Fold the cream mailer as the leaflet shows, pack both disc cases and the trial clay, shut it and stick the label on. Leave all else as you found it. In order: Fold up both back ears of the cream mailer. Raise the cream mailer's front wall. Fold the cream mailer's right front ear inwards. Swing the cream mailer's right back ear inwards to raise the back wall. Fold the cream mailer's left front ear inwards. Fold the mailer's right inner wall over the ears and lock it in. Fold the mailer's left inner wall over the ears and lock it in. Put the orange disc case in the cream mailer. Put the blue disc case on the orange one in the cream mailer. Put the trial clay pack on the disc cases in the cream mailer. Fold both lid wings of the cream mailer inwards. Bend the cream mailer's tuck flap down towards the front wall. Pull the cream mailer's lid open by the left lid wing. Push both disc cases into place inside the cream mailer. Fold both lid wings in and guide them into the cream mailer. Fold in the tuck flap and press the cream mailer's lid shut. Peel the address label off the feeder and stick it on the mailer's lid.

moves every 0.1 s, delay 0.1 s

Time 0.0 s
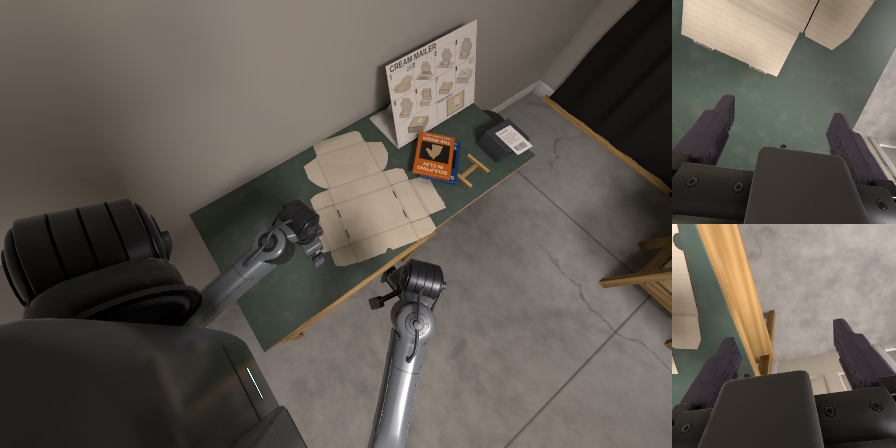C567 R542686282500600500558500418094e518646196 L480689315500600500557500418094e416643252 E555567

hold
E491500
E469500
E437501
E404501
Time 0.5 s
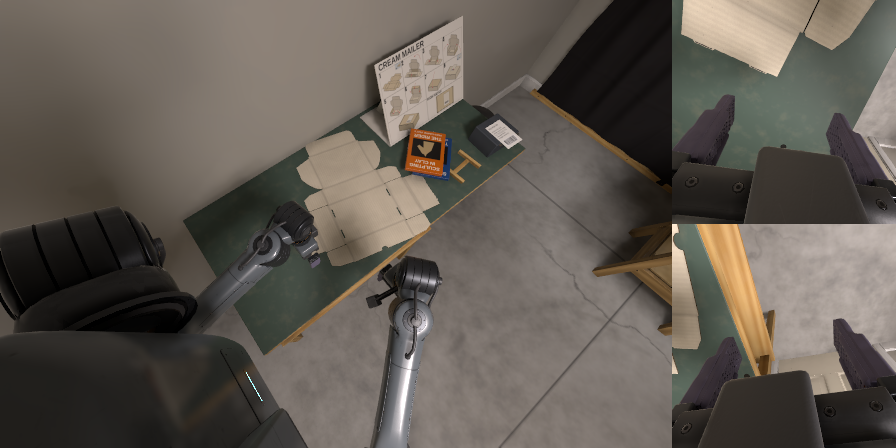C567 R540686283500600500561500421094e519646196 L477689314500600500561500421094e415643248 E548567

E378501
E362501
E359501
E369501
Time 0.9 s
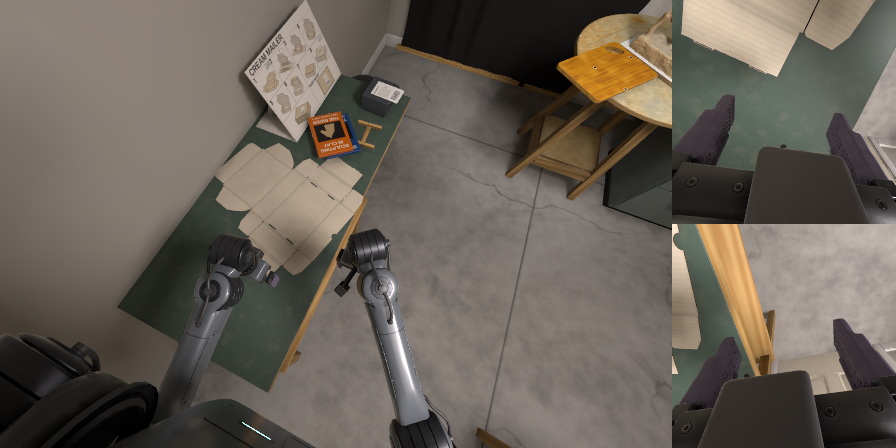C568 R517685293500600500590500457094e538646206 L447689291500600500590500457094e422642205 E520568

E391501
E422501
hold
hold
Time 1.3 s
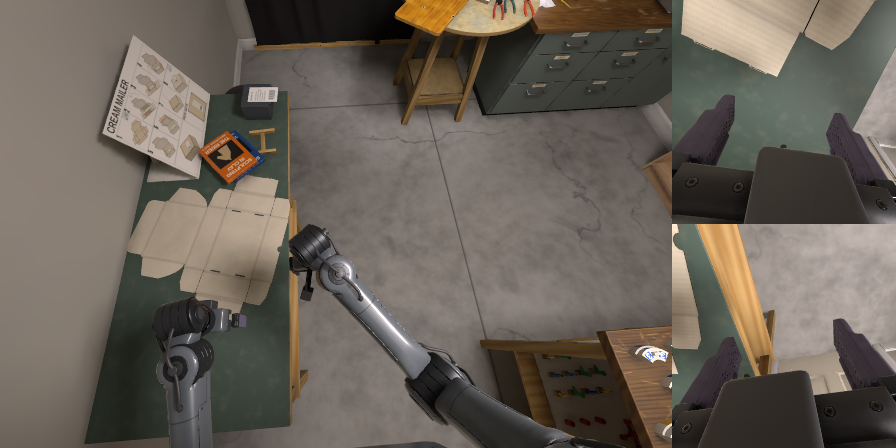C568 R490687292500600500600500508094e551647227 L430691256500600500600500507094e451644169 E493568

hold
hold
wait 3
B500500501
B502498506
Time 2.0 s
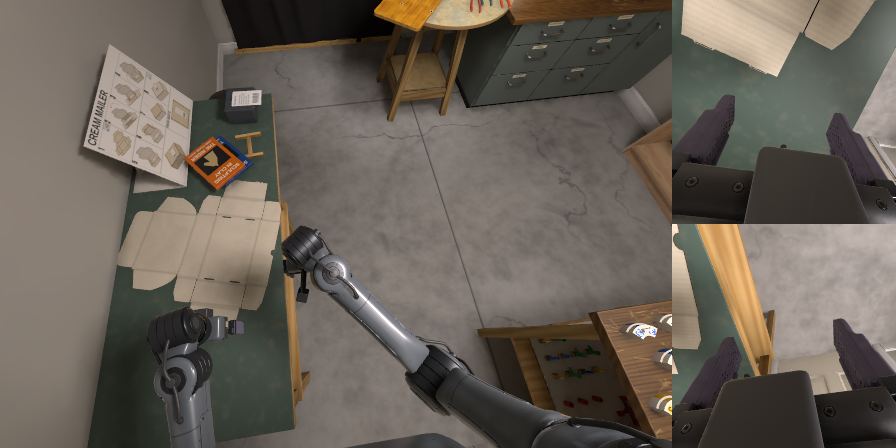C568 R486687291500600500599500514094e552647230 L428691251500600500599500514094e456644165 E492568

B506495513
B510492521
B513489529
B516486537
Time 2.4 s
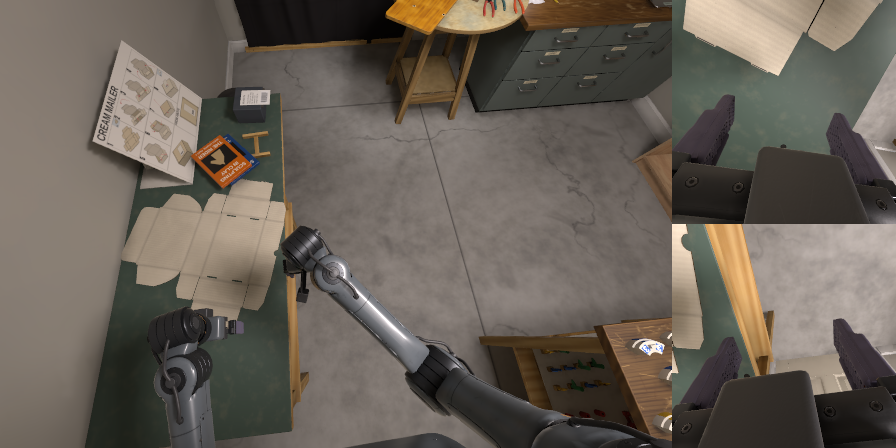C568 R483687292500600500599500514094e549647230 L425690252500600500599500514094e452643166 E492568

B519484544
B522482550
B525480556
B528478561
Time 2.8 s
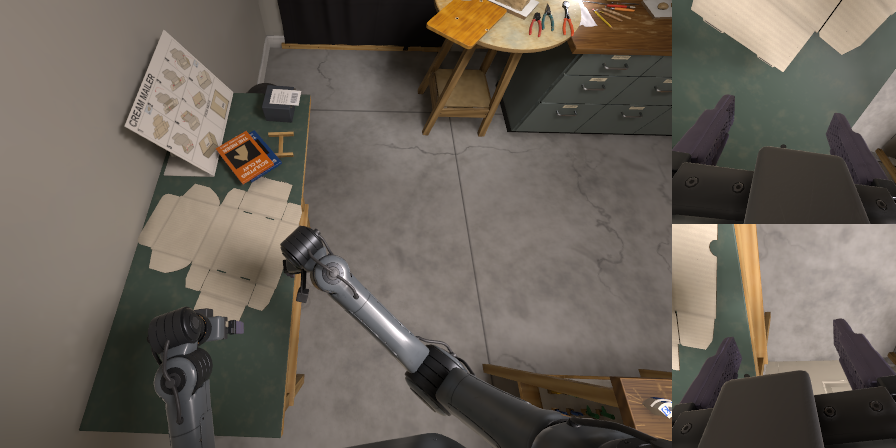C568 R481685295500600500598500518094e549645237 L425688253500600500598500518094e456641168 E492568

B530477566
B532476571
B533474575
B534473577
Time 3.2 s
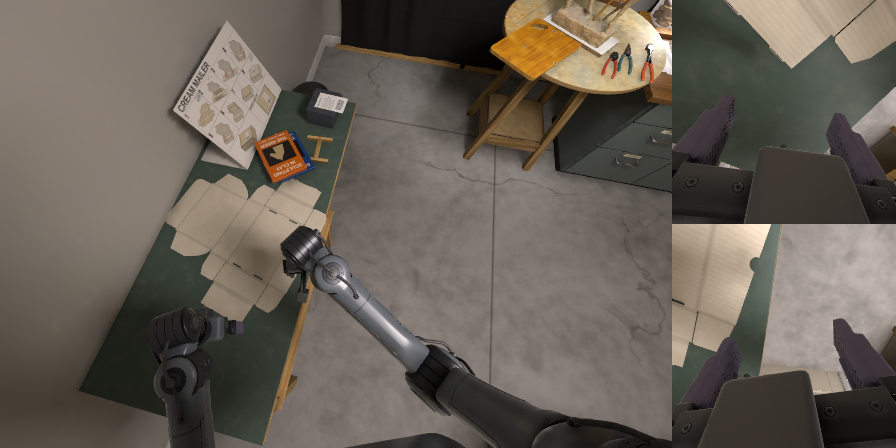C568 R484691291500600500599500517094e551652229 L427695250500600500599500516094e455648164 E492568

B536472579
B537472581
B537472582
B537472581
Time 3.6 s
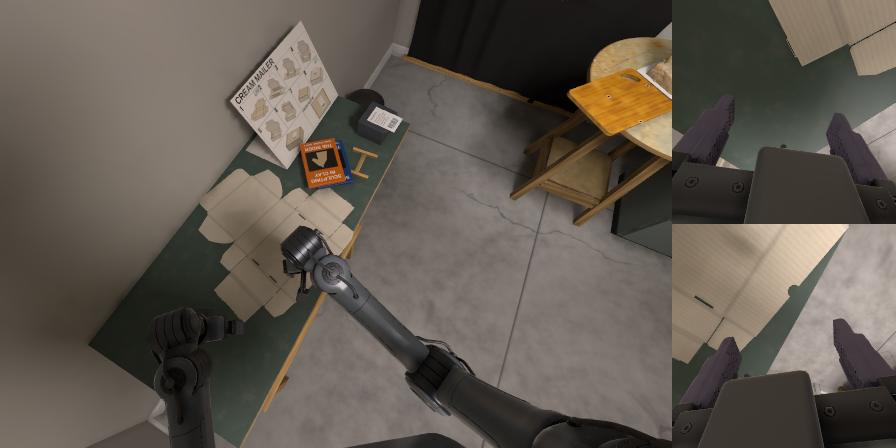C567 R482685296500600500598500520094e551646239 L427689253500600500598500520094e459642169 E492568

B536473580
B535473579
B534474576
B533475572
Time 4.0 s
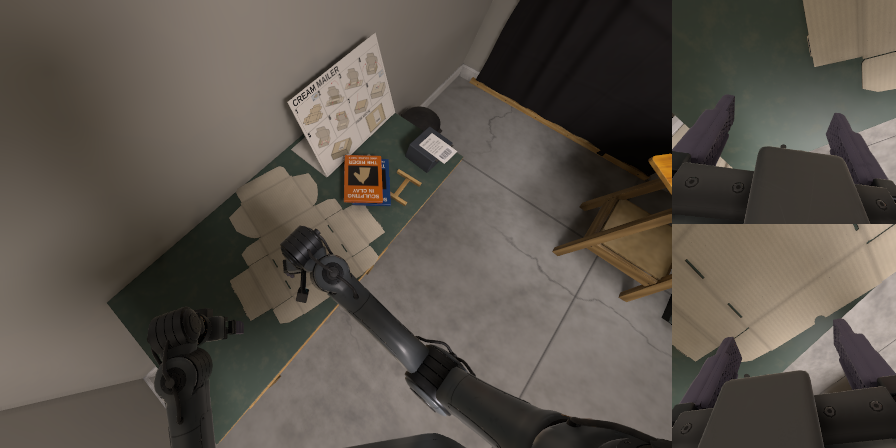C568 R478688293500600500598500519094e546648236 L422691251500600500598500518094e453645167 E492568

B531476568
B529477564
B526479559
B524481554
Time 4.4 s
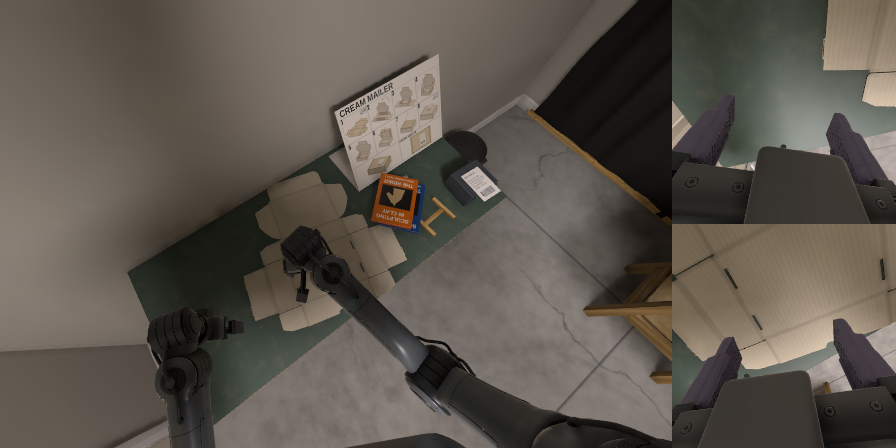C568 R475685290500600500598500519094e544646232 L420689248500600500598500518094e451642163 E492568

B521483547
B517485540
B514488533
B511491526
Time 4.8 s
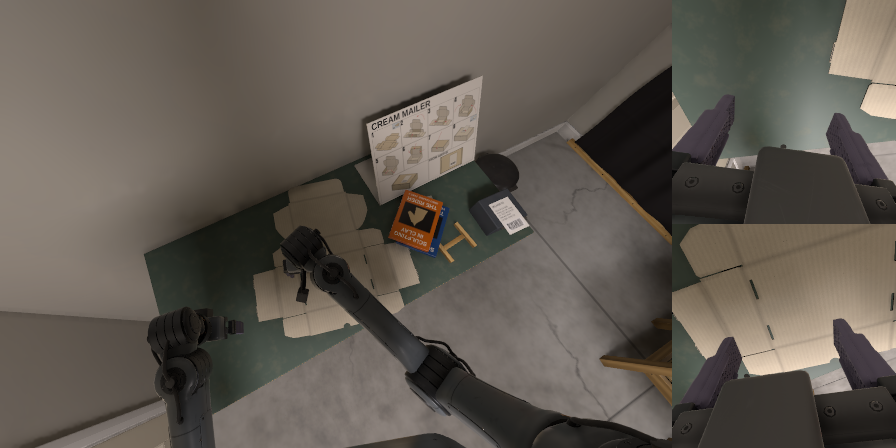C567 R481688293500600500599500516094e547648233 L424691252500600500599500515094e452644167 E492568

B508493518
B504496510
hold
hold
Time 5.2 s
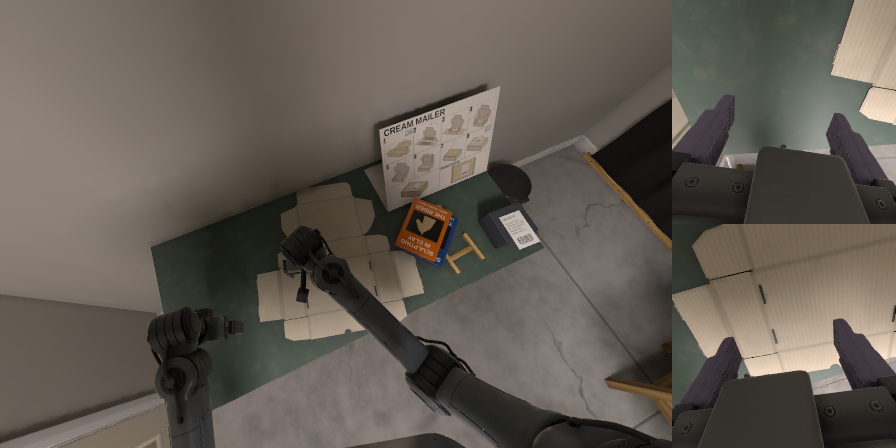C568 R482689291500600500599500514094e547649229 L424693252500600500599500513094e451646165 E492568

hold
hold
R507495496505500501476 L507503507500502504460
R515490490510501501500 L515507515500504508460
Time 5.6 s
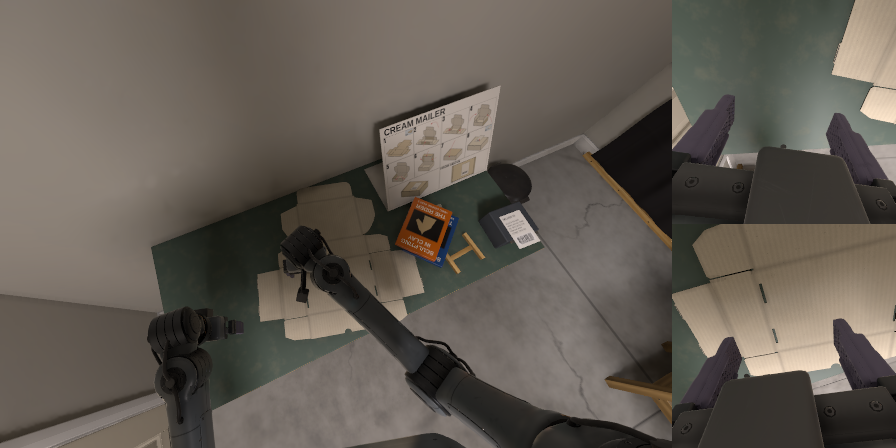C568 R483689291500600501599500513094e547649229 L425693252499600500599501513094e451646165 E492568

R523487485514501501500 L522511522500505511460
R527485484516501502500 L525514529500505512460
R533485483517501503500 L524516533501505512460
R538487483517501502500 L521518536502504509460
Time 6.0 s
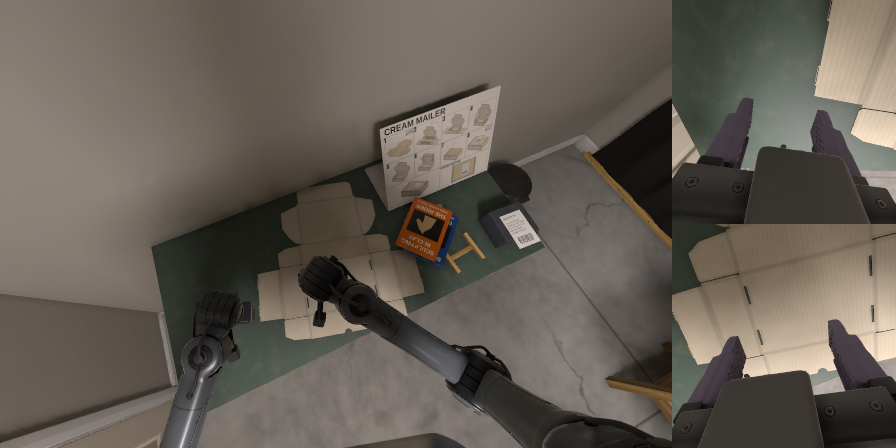C568 R493683284497597524599500512077e568651228 L434698262481598500598519505053e425647172 E492568

R543491486515501502500 L515520540502503505460
R546496490513500502500 L510520543503501501469
R548504494509500502500 L502520543505498495500
R549511499505500501500 L496520542506496491500
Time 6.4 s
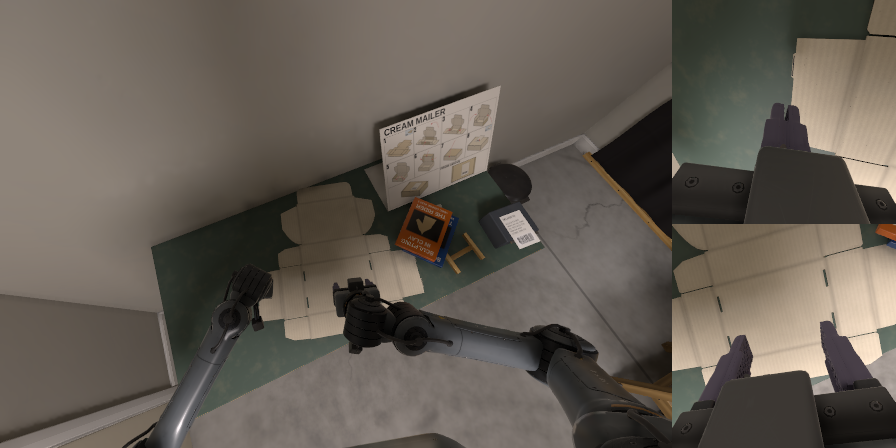C568 R512680278495589545599500511070e601640239 L440707280475597505597525504000e418649192 E492568

R546518503501499500500 L490519539506495489500
R542522508498499500500 L487516537506495488500
R531521508496499500500 L489512524504496490500
R523518507495499500500e496517439 L492507513502497494500
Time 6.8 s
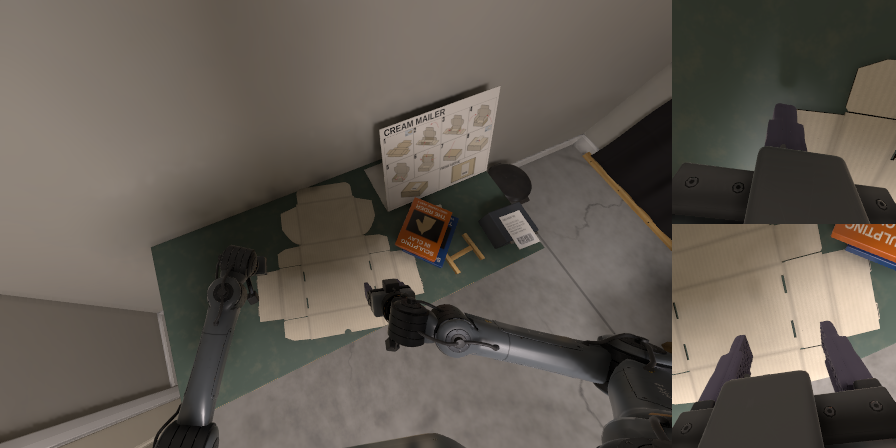C568 R532687280494589545599501512070e621627234 L435715297491599511599507512000e432652200 E492568

R520517508495499500500e488516452 L493505510502497496500
R521516511496500499500e483515463 L495504511502498496500
R524522512494499499500e470521464
R528528514491499499500e460526472 L498501501
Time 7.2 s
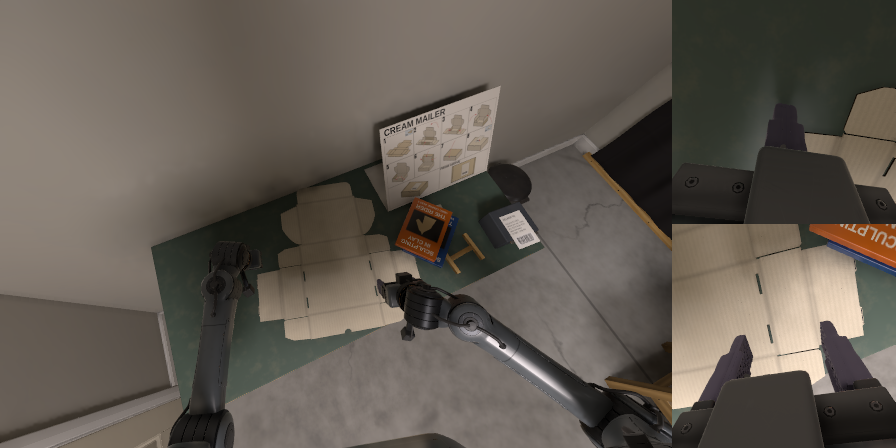C568 R541695284493592538599502513070e617634212 L433717301498599513599500516000e439652204 E492568

R532532516489499499500e459524491
R532533519488499499500e468518510
R528530517490498499500e480511520
R522524514492498499500e491505521
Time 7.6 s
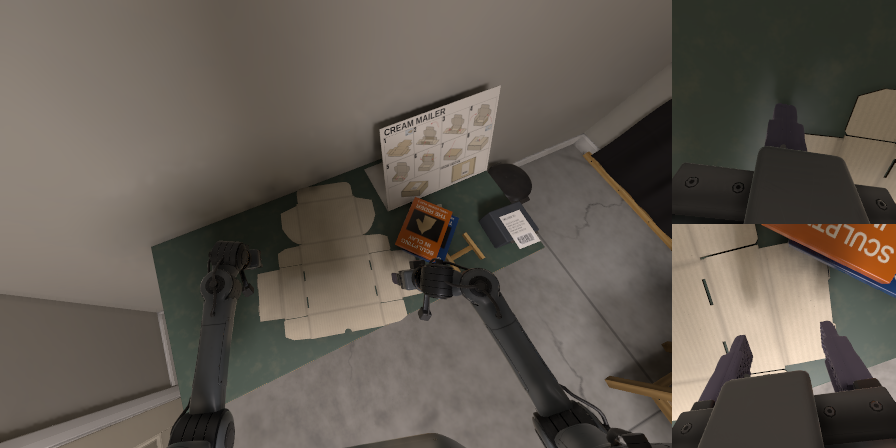C568 R556711292493598521599504515070e600645209 L433717301498599514599500516000e439652204 E492568

R514515508495499499500
R505505504
hold
R500500500500500500500
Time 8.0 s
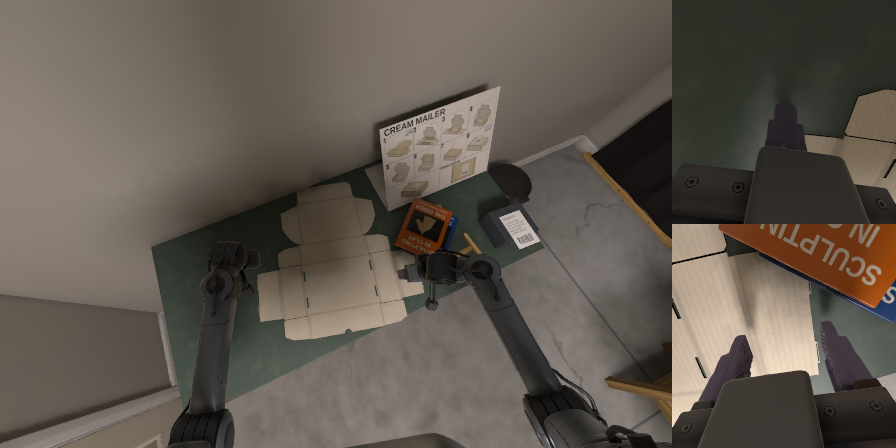C568 R559715294493598517599504516070e599645213 L433717301498599513599500516000e439652204 E492568

hold
hold
R500501500
R500504501
R500507502
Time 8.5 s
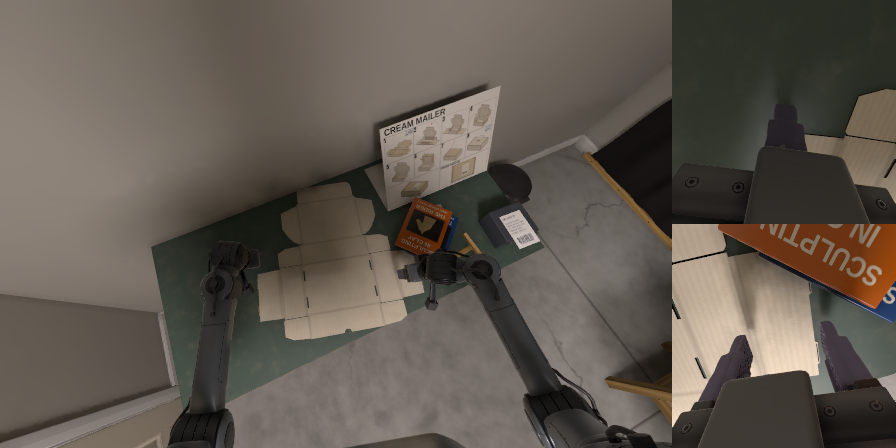C568 R559715294493598517599504516070e599645213 L433717301498599513599500516000e439652204 E492568

R500509501
R500510500
R500510500
R500508500
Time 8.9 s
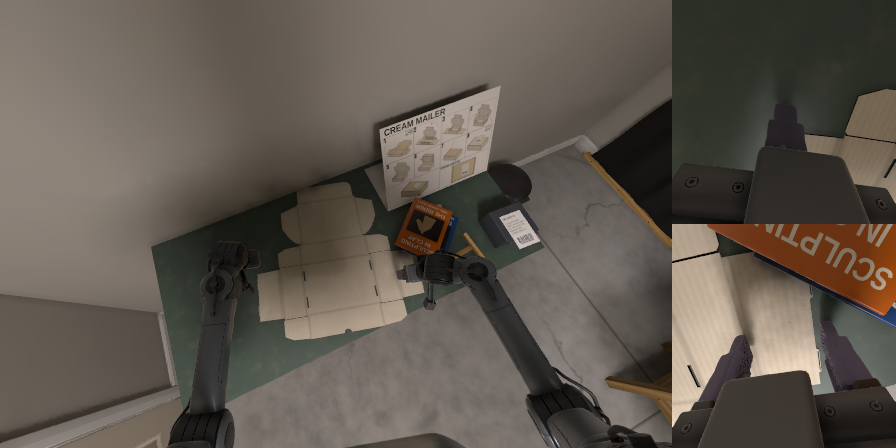C568 R559719295493598516599504516070e600645214 L433717301498599513599500516000e439652204 E492568

R500506500
R500504499
R500503500
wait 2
R494502498
R487502496
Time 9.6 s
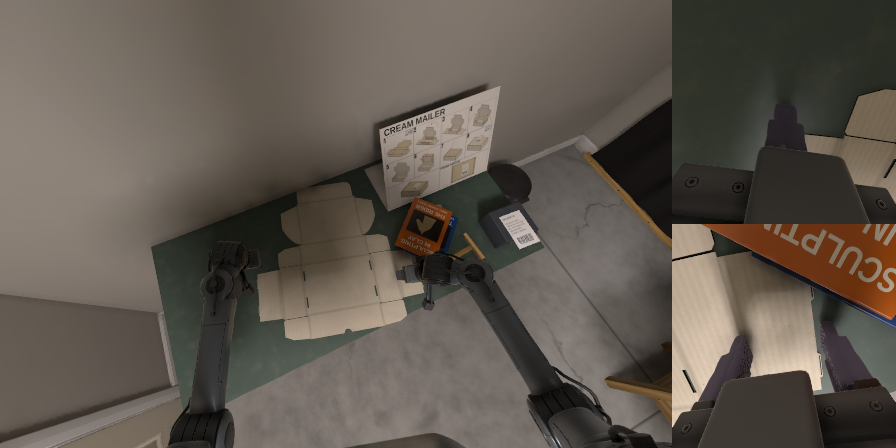C568 R559721295494598516599504516070e600645214 L433717301498599513599500516000e439652204 E492568

R480502493
R476502491
R473502490
R474501491
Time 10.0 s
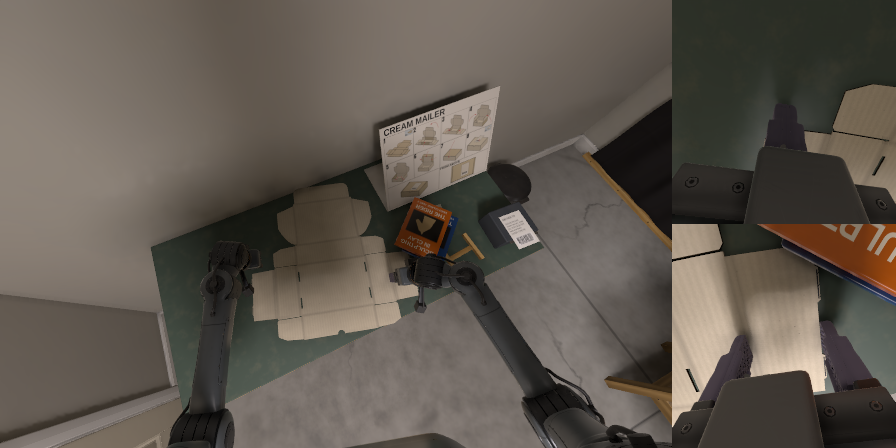C568 R553721293494598516599504516070e598646213 L433717301498599513599500516000e439652204 E492568

R479497492
R484491496500500500460
R488485504500500499460
R486483513499500499460
